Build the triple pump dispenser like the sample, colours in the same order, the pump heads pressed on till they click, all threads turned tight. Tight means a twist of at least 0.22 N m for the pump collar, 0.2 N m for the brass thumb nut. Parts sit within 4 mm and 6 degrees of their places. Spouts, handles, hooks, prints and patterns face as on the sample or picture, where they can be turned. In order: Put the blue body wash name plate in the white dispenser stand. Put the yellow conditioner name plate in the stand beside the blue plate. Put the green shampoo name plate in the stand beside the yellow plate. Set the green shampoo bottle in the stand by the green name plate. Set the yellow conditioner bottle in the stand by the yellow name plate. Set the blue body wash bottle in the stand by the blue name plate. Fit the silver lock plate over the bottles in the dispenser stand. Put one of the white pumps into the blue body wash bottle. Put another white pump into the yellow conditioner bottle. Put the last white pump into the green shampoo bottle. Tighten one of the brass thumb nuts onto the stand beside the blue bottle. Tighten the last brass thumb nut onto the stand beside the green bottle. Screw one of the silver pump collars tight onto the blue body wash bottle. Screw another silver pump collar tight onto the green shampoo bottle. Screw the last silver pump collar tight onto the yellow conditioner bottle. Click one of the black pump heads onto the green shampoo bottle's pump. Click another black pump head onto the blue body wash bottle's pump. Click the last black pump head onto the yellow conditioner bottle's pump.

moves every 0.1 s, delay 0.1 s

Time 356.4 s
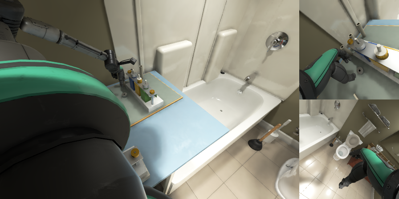C543 R650515218500600499575501566096t515488623i521606624m504606625r487607622l472604602e606531155 L457613404500600500516500401046t515484624i524423626m506423625r490460566l479461560e423511322 E550542

L500540500501493500500
L501528499501495500500
L501515499
hold
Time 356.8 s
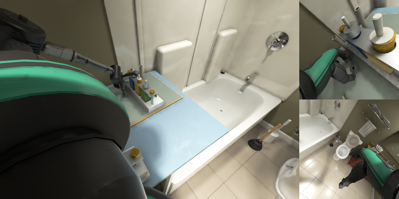C543 R650515218500600499575501566096t515488623i521606624m504606625r487607622l472604602e606531155 L456628404500600501525501403046t515484624i524423626m506423625r490460566l479461560e423525328 E550542

hold
hold
L500506500
L500513500
L499515500499500500500
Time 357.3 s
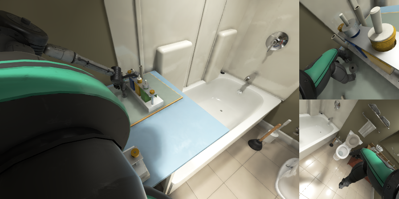C543 R650515218500600499575501566096t515488623i521606624m504606625r487607622l472604602e606531155 L456629404499600501525501403046t515484624i524423626m506423625r490460566l479461560e423527329 E550542

L499512500
L500506500
hold
hold
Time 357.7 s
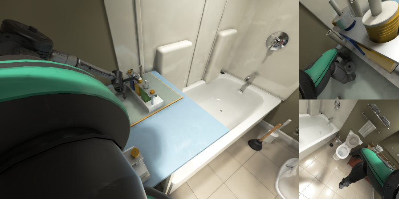C543 R650515218500600499575501566096t515488623i521606624m504606625r487607622l472604602e606531155 L456635404499600500525500403046t515484624i524423626m506423625r490460566l479461560e423531329 E550542

Lt500497500i500503500m500502500
Lt500495500i500506500m500505500
hold
Lt500496500i500506500m500505500
L500500500t500496500i500506500m500505500
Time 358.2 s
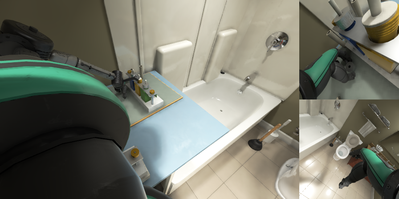C543 R650515218500600499575501566096t515488623i521606624m504606625r487607622l472604602e606531155 L456635404499600500525500403037t515480624i524428626m506427625r490460566l479461560e423531329 E550542

Li500506500m500505500
Lt500501500i500501500m500505500
Lt500498500i499502500m500501500
Lt501491499i499504499m500502499r500500499l500500499
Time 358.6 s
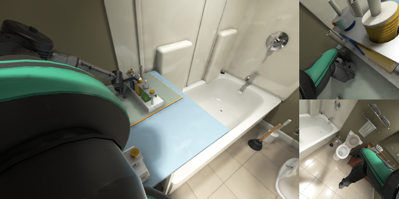C543 R650515218500600499575501566096t515488623i521606624m504606625r487607622l472604602e606531155 L456635404499600500525500403032t515479624i524432626m506432625r490460566l479461560e423531329 E550542

Lt501485497i499507498m500503498r500500497l500500497
Lm500504498l501500497
Lt501486497i499509498m500506498r500500497
Lm500507498r500500497l501499497
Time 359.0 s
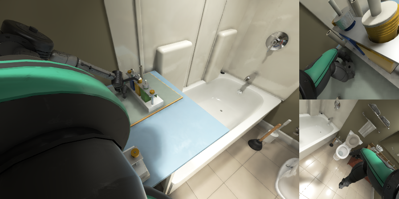C543 R650515218500600499575501566096t515488623i521606624m504606625r487607622l472604602e606531155 L456635404499600500525500403029t515476624i524433626m506432625r490460564l479461557e423531329 E550542

hold
Lr500500497l500500498
L500498500t502485497r500500497l500500498
L500489500500497500500l500500498
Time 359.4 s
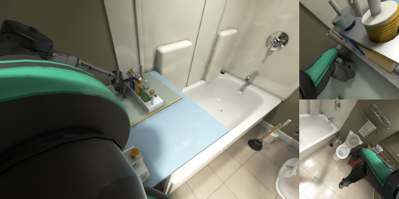C543 R650515218500600499575501566096t515488623i521606624m504606625r487607622l472604602e606531155 L456635404499600500525500403029t515477624i524433626m507432625r490460560l479460554e423531329 E550542

L500477500500494500500r500499498l500499498
L500464500500489500500
L500454500500485500500
L500448500500483500500r499499499l500499499
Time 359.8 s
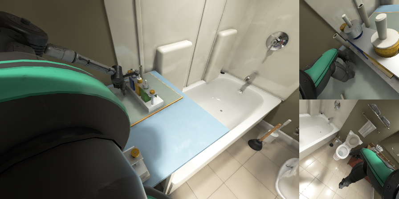C543 R650515218500600499575501566096t515488623i521606624m504606625r487607622l472604602e606531155 L456626404500600501534501406029t515477624i524433626m507432625r490459558l479460552e423525328 E550542

L500446500500482500500
L500445500499481500500
L501445500499481501500m499507498r500498499e502485495
L503445500499482501500
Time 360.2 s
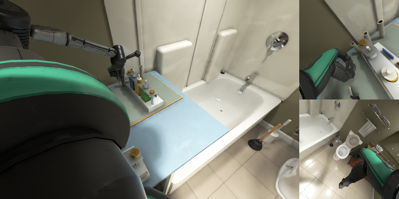C543 R650515218500600499575501566096t515488623i521606624m504606625r487607622l472604602e606531155 L456603404500600501558501419029t515476624i524433626m507432625r490459557l478459551e422517324 E550542

L507446500500482500500
L516450500500482500500
L525459499499482500500e515513518
L529482499499484500500e521515522
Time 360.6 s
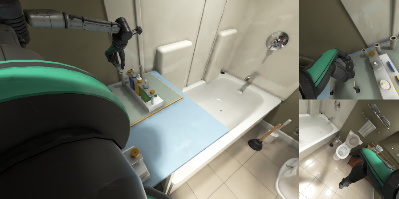C543 R650515218500600499575501566096t515488623i521606624m504606625r487607622l472604602e606531155 L460579404499600501578501437029t515477624i524433626m506432625r490457556l478459551e424514325 E550542

L529504499499486500500e526506520
L529514499500487500500e534489516
L533520498500487500500e543482515
L536526497500486500500
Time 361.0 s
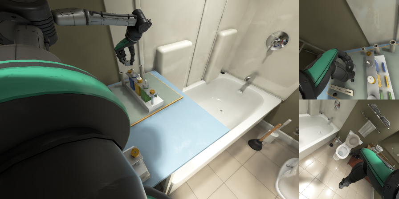C543 R650515218500600499575501566096t515488623i521606624m504606625r487607622l472604602e606531155 L473577403499600500590501455029t515477624i524433626m506432625r490457556l478459551e435515333 E550542

L528527498500488500500
L515524499500491499500
L505515499500495499500
hold
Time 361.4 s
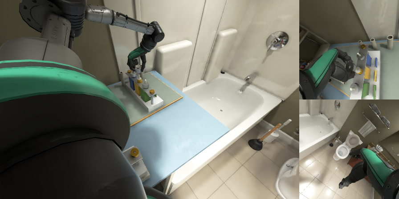C543 R650515218500600499575501566096t515488623i521606624m504606625r487607622l472604602e605531155 L485588403499600500596501472029t515477624i524433626m506432625r490457556l478459551e451513339 E550542

L499500500
hold
hold
L499504501
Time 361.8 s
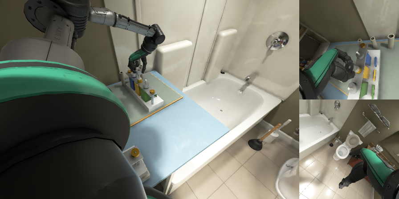C543 R650515218500600499575501566096t515488623i521606624m504606625r487607622l472604602e606531155 L486590403500600500596500473029t515477624i524433626m506432625r490457556l478459551e453513339 E550542

L498509501
L498511501500500501500
L500511500
L501509500
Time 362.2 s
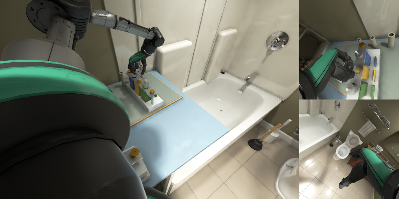C543 R650515218500600499575501566096t515488623i521606624m504606625r487607622l472604602e606531155 L485593403499600500596501473029t515477624i524433626m506432625r490457556l478459551e453514340 E550542

L500506500
L499505500
L499506500
L500504500
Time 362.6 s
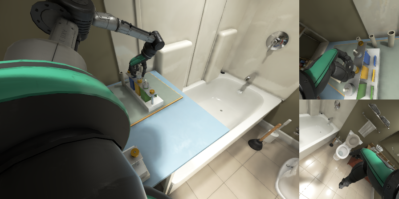C543 R650515218500600499575501566096t515488623i521606624m504606625r487607622l472604602e606531155 L485597403499600500596501473029t515477624i524433626m506432625r490457556l478459551e454516341 E550542

hold
hold
L500503499
L500506499
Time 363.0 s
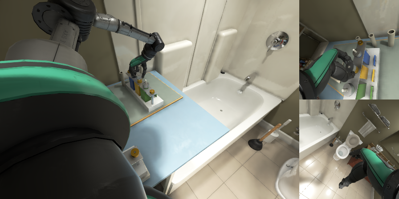C543 R650515218500600499575501566096t515488623i521606624m504606625r487607622l472604602e606531155 L485598403499600500596501473029t515477624i524433626m506432625r490457556l478459551e455516341 E550542

L500507499499500499500
L500506500499501499500
L500503500500507500500
L500501499500516500500
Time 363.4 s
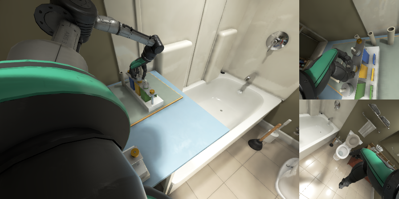C543 R650515218500600499575501566096t515488623i521606624m504606625r487607622l472604602e606531155 L486601403499600499596500471029t515477625i524433626m506433625r490457556l478459551e455517341 E550542

L500500499500528499500
L499500499500537499500
L499500499501541500500t500485496m500506498
L501500499501541500500e461507485
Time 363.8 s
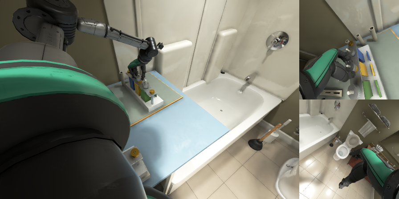C543 R650515218500600499575501566096t515488623i521606624m504606625r487607622l472604602e606531155 L485600403500600500574500432029t517477625i524433626m506433625r490457556l478459551e444517338 E550542

L501500499500542500500e471491482
L501500499500545500500e478480480
L500500499500546500500
L499500499500544499500
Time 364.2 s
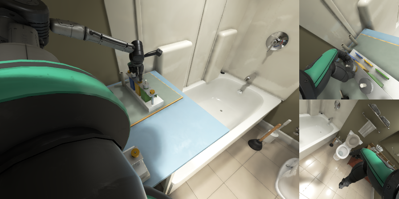C543 R650515218500600499575501566096t515488623i521606624m504606625r487607622l472604602e606531155 L485601403499600501518501402029t515476624i524433626m506432625r490457556l478459551e431516331 E550542

L499500499500539499500
L498500500500529500500
L499500500500518500500t500491498i499506498m500504499
L499500500500508500500t500499500i500501500m500501500
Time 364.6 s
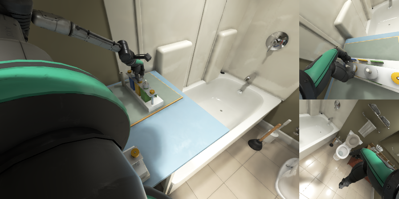C543 R650515218500600499575501566096t515488623i521606624m504606625r487607622l472604602e606531155 L485601402499600501467501406029t515476624i524433626m506432625r490457556l478459551e427510326 E550542

Lt500501500i500499500m500499500
Lt500501500i500499500m500499500
Lt500502500i500498500m500498500
Lt500502500i500498500m500497500
Lt500507500i500490500m500493500r500501502l500501501
Lt500507500m500492500r500503504l500501503
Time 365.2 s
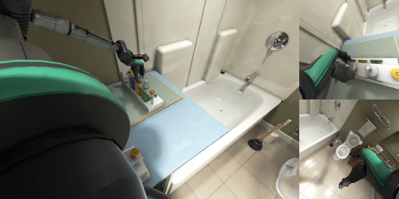C543 R650515218500600499575501566096t515488623i521606624m504606625r487607622l472604602e606531155 L485601402499600501463501407035t515479624i524430626m506429625r490457556l478459551e427509325 E550542

Lt500505500r500502506l501503504
Li499499499r500501503l501501505
Lr500500502
Lr500500502l500500502
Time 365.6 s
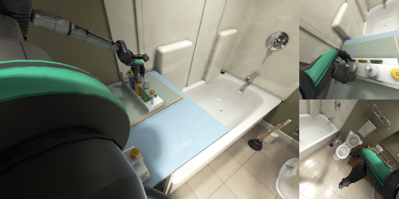C543 R650515218500600499575501566096t515488623i521606624m504606625r487607622l472604602e606531155 L485601403499600501463501407049t515485624i524421626m506421625r490460561l479461555e427509325 E550542

Ll500500502
Lr500500502
Lr500500502l500500502
Lr500500502
Lr500500502
L500499500500497500500
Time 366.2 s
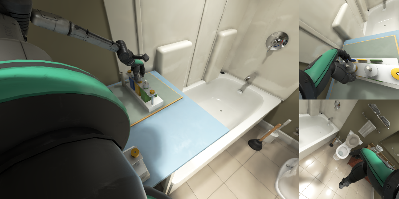C543 R650515218500600499575501566096t515488623i521606624m504606625r487607622l472604602e606531155 L485601403499600501463501407049t515486624i523421625m506421625r490460565l478461560e427509325 E550542

L500499500500491500500
L500500500500481500500
L500500500500469500500
L500500500500461500500e505517512
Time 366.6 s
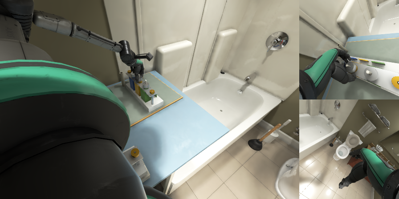C543 R650515218500600499575501566096t515488623i521606624m504606625r487607622l472604602e606531155 L485601403499600501484501401049t515486624i523421625m506421625r490460566l478461560e428510326 E550542

L501500500500458500500
L501500500500458500500e509530517
L498500500500460500500e518519517
L496500500499462501500e532495516
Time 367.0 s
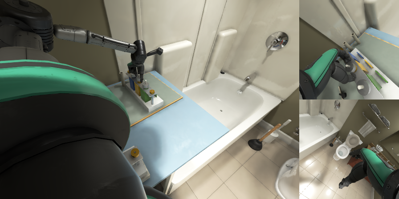C543 R650515218500600499575501566096t515488623i521606624m504606625r487607622l472604602e606531155 L485601403500600501544501410049t515486624i523421625m506421625r490460566l478461560e430520332 E550542

L499499500499463501500e541483515
L502499500500458500500
L502500499500452500500
L502501499500453500500
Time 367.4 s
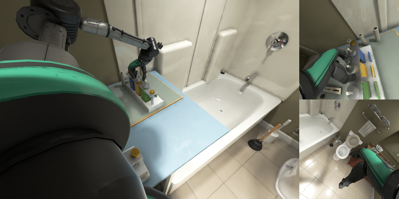C543 R650515218500600499575501566096t515488623i521606624m504606625r487607622l472604602e606531155 L485601403500600500588500452049t515486624i523421625m506421625r490460566l478461560e446517339 E550542

L501501500500457500500
L500500500499467500500
L499499500499478500500
L492497499500488500500
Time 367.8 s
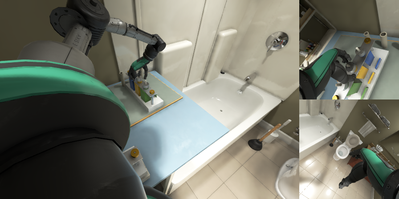C543 R650515218500600499575501566096t515488623i521606624m504606625r487607622l472604602e606531155 L486602402500600500600500507049t515486624i523421625m506421625r490460566l478461560e461519343 E550542

L484495497
L486496494
L493498491t500497500
L494499490t498493500
